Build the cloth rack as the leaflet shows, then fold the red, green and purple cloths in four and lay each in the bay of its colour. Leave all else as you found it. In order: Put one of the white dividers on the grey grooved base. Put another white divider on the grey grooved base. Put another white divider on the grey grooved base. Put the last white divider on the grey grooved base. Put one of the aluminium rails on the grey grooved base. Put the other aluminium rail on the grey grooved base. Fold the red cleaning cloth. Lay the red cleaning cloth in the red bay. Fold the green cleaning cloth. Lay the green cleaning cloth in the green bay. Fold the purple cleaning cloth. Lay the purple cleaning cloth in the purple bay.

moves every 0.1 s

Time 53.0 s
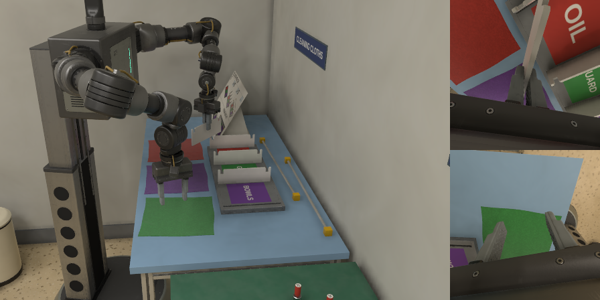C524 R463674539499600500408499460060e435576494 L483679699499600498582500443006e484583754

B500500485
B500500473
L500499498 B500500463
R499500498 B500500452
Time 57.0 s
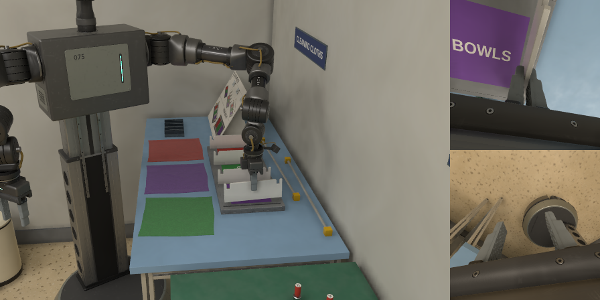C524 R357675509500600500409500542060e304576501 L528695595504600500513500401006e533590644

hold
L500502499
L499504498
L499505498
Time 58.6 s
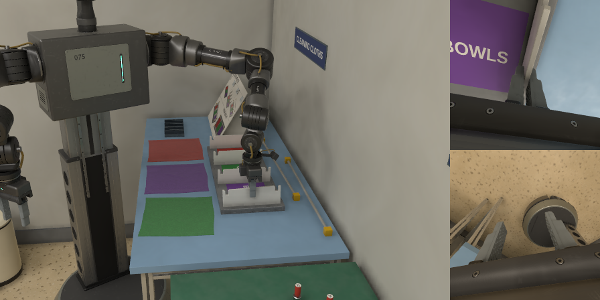C524 R357674509499600500409499542060e304576501 L527701594502600500512500401006e533595642

L499505500500500503500
L499505500
L499505500
L499505500499500501500
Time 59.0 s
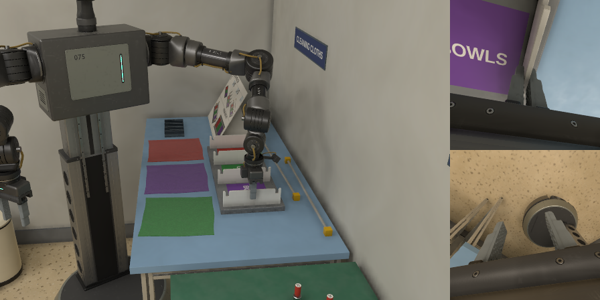C524 R357674509499600500409499542060e304576501 L528703594499600500512500401006e532596642

L499506500
L500500500500500500500
L499500500
hold
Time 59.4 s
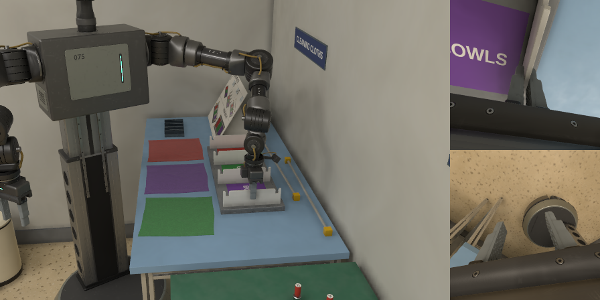C524 R357675510500600500409499542060e304576501 L528703593499600500512500401006e532596642

hold
hold
hold
L499500500500500500540
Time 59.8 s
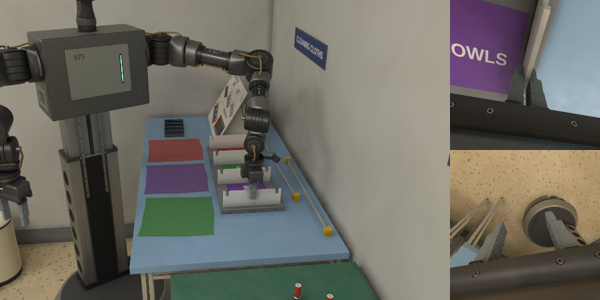C524 R357674510500600500409499542060e304576501 L528703594499600500512500401006e532596642

L498500500500500500540
L498500500500500500540
L499500500500500500540
L500500500500500500534
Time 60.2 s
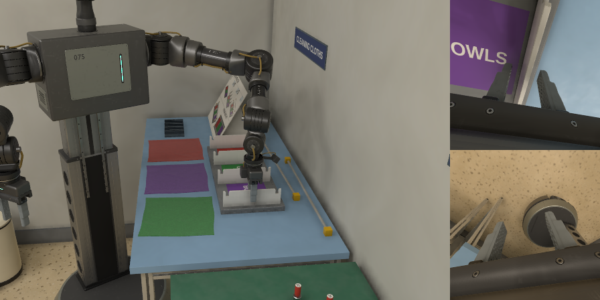C524 R357674509500600500409499542060e304576501 L527703593499600500512500401047e532596642

hold
hold
hold
hold
L500491500
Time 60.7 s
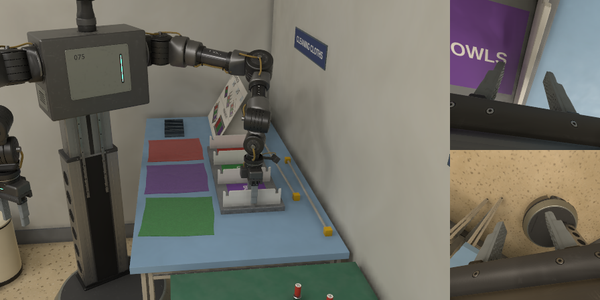C524 R357674509500600500409499542060e304576501 L527703593499600500512500401060e532596642

L500477500
L500467500
L500465501
L507472511500491501500
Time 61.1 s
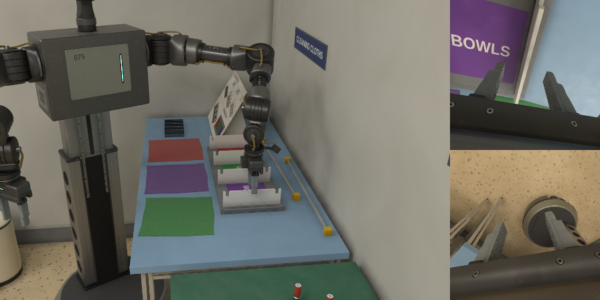C524 R357674509500600500409499542060e304576501 L527692594499600499512500401060e534590645

L518483526501476501500
L526492538501466502500
L529495543501463502500e503497543
L529495543500463502500e502495542
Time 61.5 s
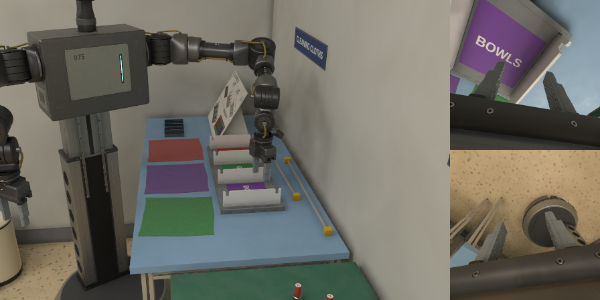C524 R357674509500600500409499542060e304576501 L536686607497600500551501414060e536587660

L528494541501463502500e499497539
L528493540501463502500
L528493541502463502500
L528494542502463502500
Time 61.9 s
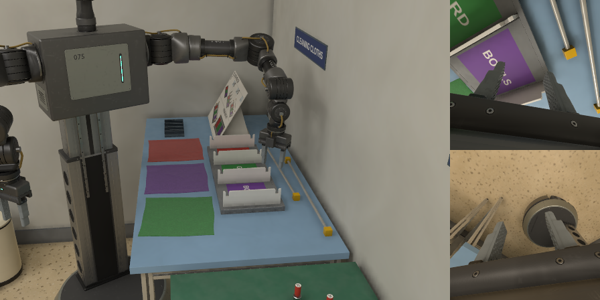C524 R357675509500600500409500542060e304576501 L548684624495600499588504453060e535587676

L529494541502463502500
L529494542502464502500
L528493541503463502500
L521495531502472501500
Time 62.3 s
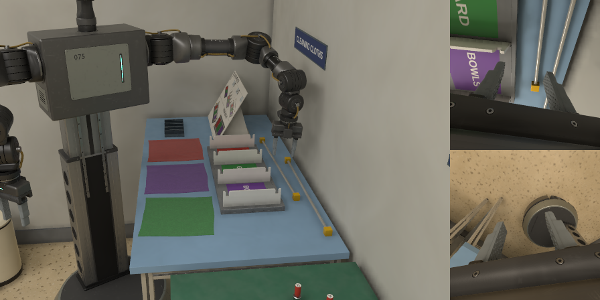C524 R357674510500600500409499542060e304576501 L559681639493600498600507497060e533587687

L510498514501487500500
L502500503
hold
hold
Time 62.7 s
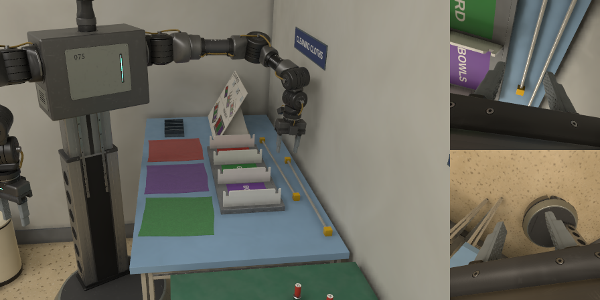C524 R357674509500600500409499542060e304576501 L563681644492600498598508516060e533587689

L497511521500500500471
L495522541
L493528554
L493527553
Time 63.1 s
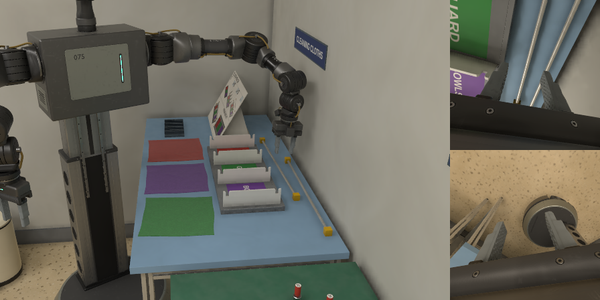C524 R357674509500600500409499542060e304576501 L562688658492600498598508516043e530589697

L493528552
L493530547500499500500
L494536535
L495541524
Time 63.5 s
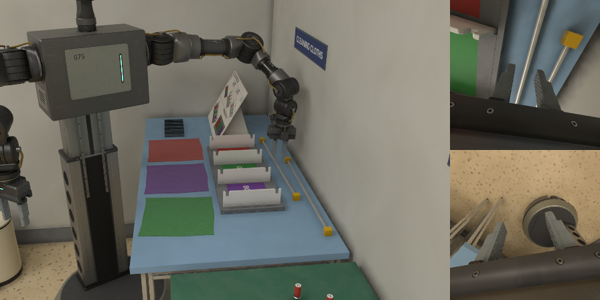C524 R357674509500600500409500542060e304576501 L559701677492600498598508517031e526592706

L496538511e505510487
L497529504
L499515499
hold
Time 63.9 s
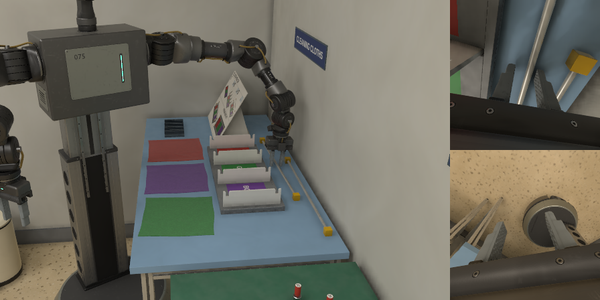C524 R357674509499600500409499542060e304576501 L558713680492600498598508517031e528596701

hold
hold
hold
hold
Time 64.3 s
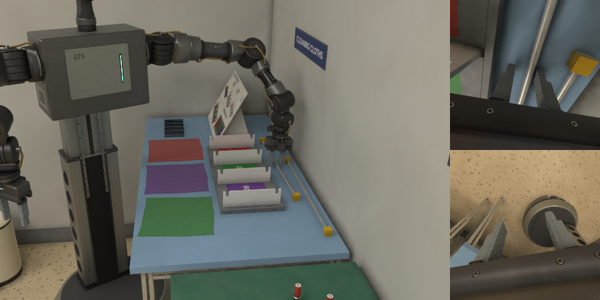C524 R357674510500600500409499542060e305576501 L558713680492600498598508517031e528596701

hold
L500499501
hold
hold
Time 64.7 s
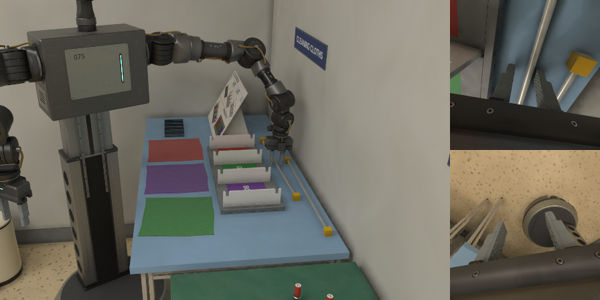C524 R357674510500600500409499542060e305576501 L558713680492600498598508517031e528596701

hold
L500500500500500500469
hold
L500500500
hold
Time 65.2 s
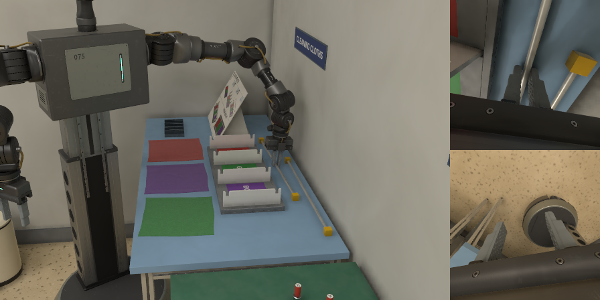C524 R357674509500600500409499542060e305576501 L558713680492600498598508517010e528596701

hold
hold
L500498500
L500489500
L500476499
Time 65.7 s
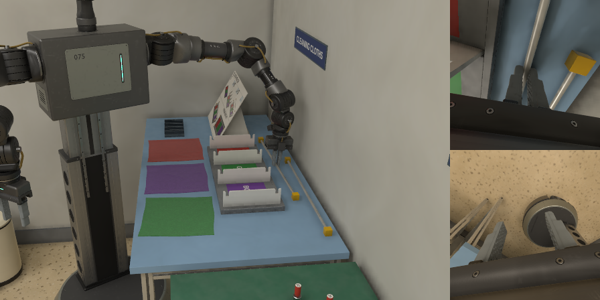C524 R357674509499600500409499542060e305576501 L558712680492600498598508517009e528595702

L500461493
L499451484
L497453471501501500500
L493462460501502501500
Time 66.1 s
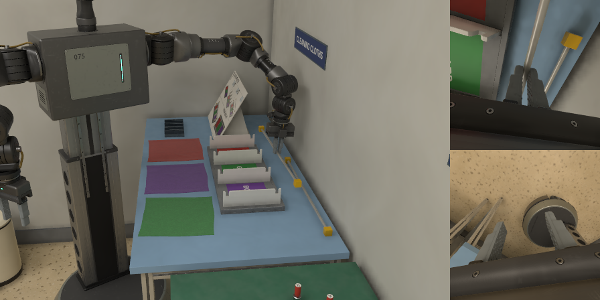C524 R357674510500600500409500542060e305576501 L557694674493600499598507517009e525589708

L484473454501503501500
L473482456501503501500
L459490468
L449495482500502500500
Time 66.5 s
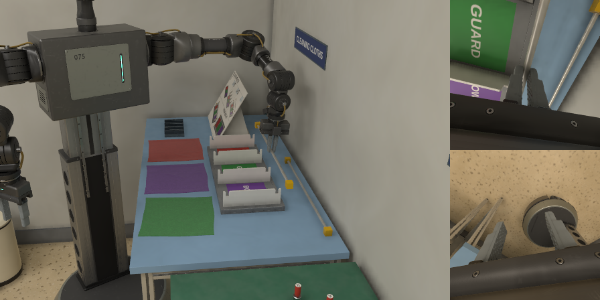C524 R357675509499600500409499542060e305576501 L547686657492600501599508514009e527588704

L443498492
L442499495
L442501496
L443502496
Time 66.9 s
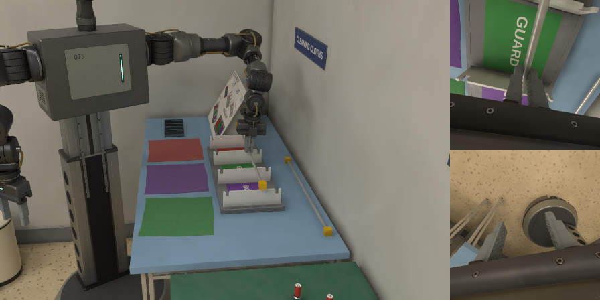C524 R357674510500600500409499542060e305576501 L524686655493600501599507513009e526589707

L445503497
L448504499
L454506501e507503486
L462508502
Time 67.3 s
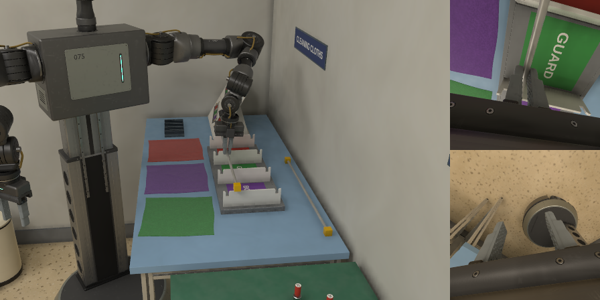C524 R357674510500600500409499542060e305576501 L502688654492600501599507513009e527590704

L478505501
L491502501500500501500
hold
hold
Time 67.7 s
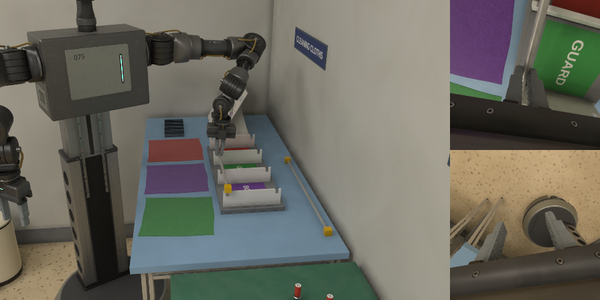C524 R357674509500600500409499542060e304576501 L496689655492600501599508513009e528591701

hold
hold
L500502499
L500504500
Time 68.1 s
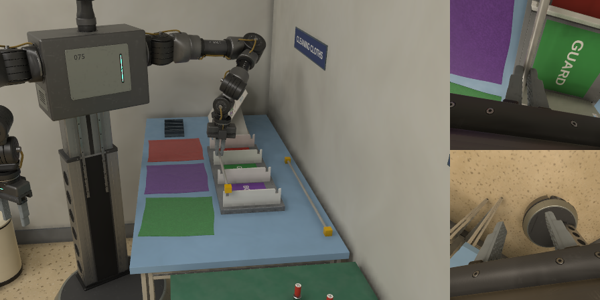C524 R357674509500600500409499542060e304576501 L497689655492600501599508513009e529591701

L500505500
L500505500
L500505501
L500505502
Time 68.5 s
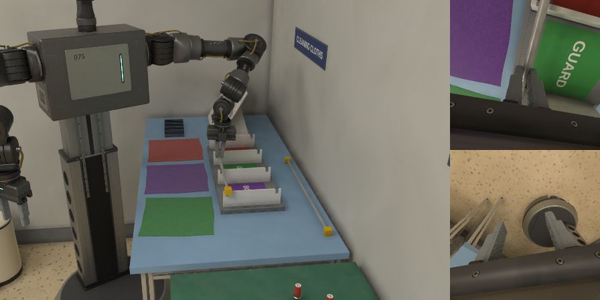C524 R357674510500600500409499542060e304576501 L497692655492600501599508513009e529592700

L499503503
L499502504
L499503503499500500500
L500504501498500500500
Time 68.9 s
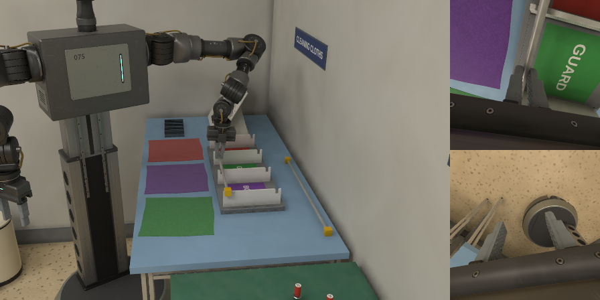C524 R357674509500600500409499542060e304576501 L496693656492600500599508513009e528593702

L500505499498500500500
L500505499
L500505499
L500505499
